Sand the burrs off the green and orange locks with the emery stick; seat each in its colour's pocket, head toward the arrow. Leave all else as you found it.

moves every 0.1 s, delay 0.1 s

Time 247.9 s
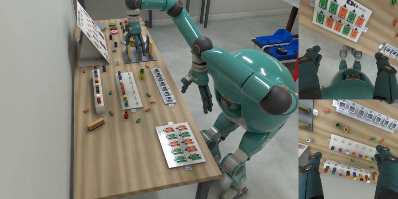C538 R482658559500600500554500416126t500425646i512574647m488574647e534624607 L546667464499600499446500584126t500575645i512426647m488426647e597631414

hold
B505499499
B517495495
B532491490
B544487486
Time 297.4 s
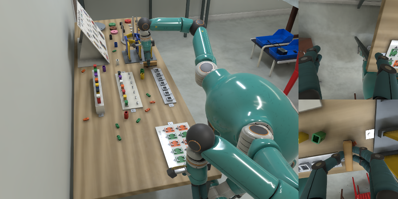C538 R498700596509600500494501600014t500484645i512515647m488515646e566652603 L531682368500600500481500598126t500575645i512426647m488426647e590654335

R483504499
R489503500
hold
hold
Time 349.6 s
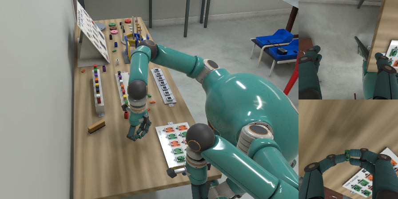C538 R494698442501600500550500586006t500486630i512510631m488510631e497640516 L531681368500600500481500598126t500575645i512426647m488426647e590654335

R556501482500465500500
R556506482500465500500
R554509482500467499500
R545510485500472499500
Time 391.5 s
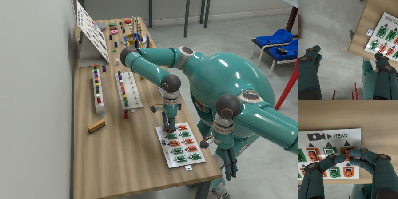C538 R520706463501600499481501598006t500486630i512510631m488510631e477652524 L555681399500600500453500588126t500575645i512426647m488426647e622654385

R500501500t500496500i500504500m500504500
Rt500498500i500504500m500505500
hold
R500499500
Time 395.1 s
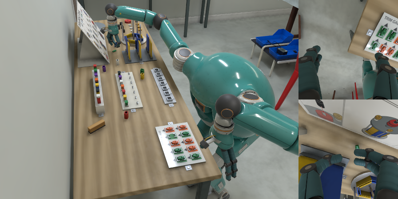C538 R445697644501600499443501582024t500478630i512520631m488520630e517655634 L555682399500600500453500588126t500575645i512426647m488426647e622654385

R495513513
hold
hold
R499500499
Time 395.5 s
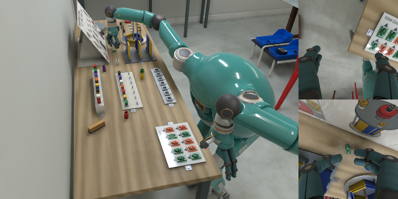C538 R444702649501600500443501582024t500478630i512520631m488520630e514656634 L555681399500600500453500588126t500575645i512426647m488426647e622654385

R499502499
R498511498
R497520498501501500500t500505499i500495499m500496500
R497518499m500495500
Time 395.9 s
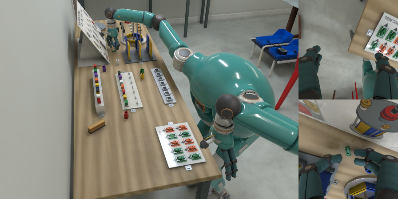C538 R443705648501600500443500582024t500478630i512520631m488520630e514656634 L555681399500600500453500588126t500575645i512426647m488426647e622654385

R499511499t500505499i500495499
Rt500503500i500495500m500495500
Rt500503500i500495500m500495500
Ri500495500m500495500
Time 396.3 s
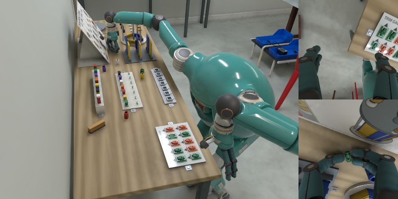C538 R443709648501600501444500583013t500484629i512514630m488514630e514656634 L555681399500600500453500588126t500575645i512426647m488426647e622654385

Rt500503500i500495500m500495500
Rt500504500i500495500m500495500
R500499500t500504500i500495500m500495500
R500494500t500501499i500499499m500499499
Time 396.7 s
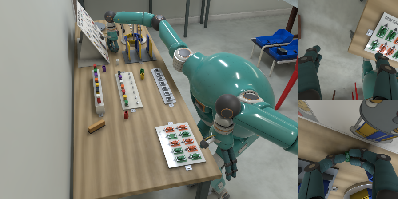C538 R442709648501600501444500583007t500486630i512509631m488510631e515656634 L555681399500600500453500588126t500575645i512426647m488426647e622654385

R500487499t500504496i500497497m500497497
R502480493t500507494i500495496m500495496
R505476484t500508495
R509473469i500494497m500493497e509500503
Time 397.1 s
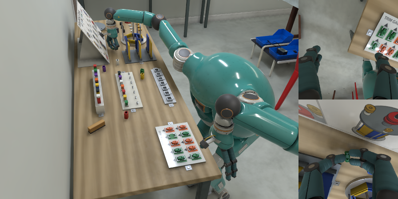C538 R443703646501600501443500582006t500486630i512509630m488510631e515655633 L555681399500600500453500588126t500575645i512426647m488426647e622654385

R511473455
R513479443499500501500
R514487437m500493496
R515494435e498501500
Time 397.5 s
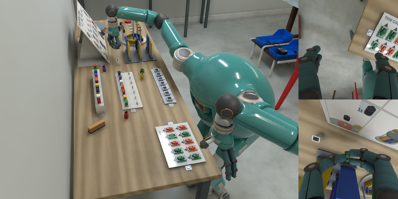C538 R448693626500600501443499582006t500486630i512509631m488510631e518654635 L555682399500600500453500588126t500575645i512426647m488426647e622654385

R515498433e492503498
R516500433e488501496
R517501433e484500494
R519500433499502500500e479500491
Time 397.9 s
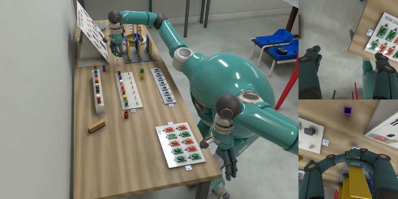C538 R455691597500600501443499582006t500486630i512509631m488510631e516655634 L555681399500600500453500588126t500575645i512426647m488426647e622654385

R521500434498505500500
R522500435498506500500
R523501436499506499500
R525501436499506499500
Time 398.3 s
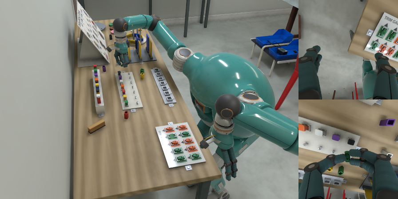C538 R464691569500600501449499586006t500486630i512509631m488509631e506654629 L555681399500600500453500588126t500575645i512426647m488426647e622654385

R526501436498506499500
R527501436498507500500e457500460
R528501437499507500500
R528501438499506500500
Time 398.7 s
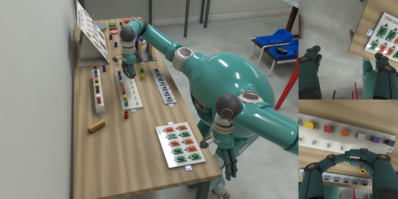C538 R476692542500600500457500590006t500486630i512509631m488509631e488655615 L555681399500600500453500588126t500575645i512426647m488426647e622654385

R529502438499506499500
R530502439499507499500e470495436
R531502439499507500500e478491434
R532502439499506500500
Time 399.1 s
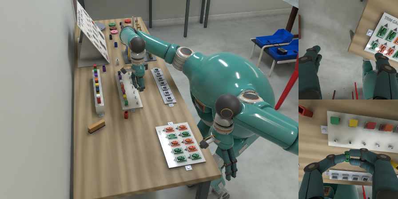C538 R490693513500600500467500594006t500486630i512509631m488509631e470652581 L555681399500600500453500588126t500575645i512426647m488426647e622653385

R532503440499506499500
R532504440499506500500
R532505441499506500500e506492433
R533507441499506500500
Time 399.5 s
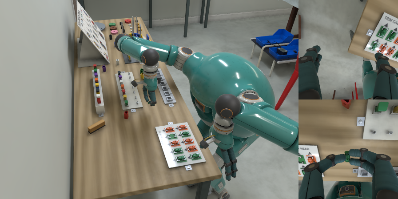C538 R502694490500600501474500597006t500486630i512509631m488509631e468651558 L555681399500600500453500588126t500575645i512426647m488426647e622654385

R533508442499506500500
R532511443
R531513445
R526514454
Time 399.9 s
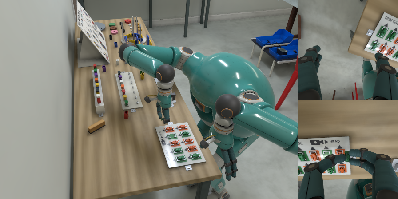C538 R515698465500600501480500598006t500486630i512509631m488509631e475649530 L555681399500600500453500588126t500575645i512426647m488426647e622654385

R520513466
R510508482
R503502494
hold
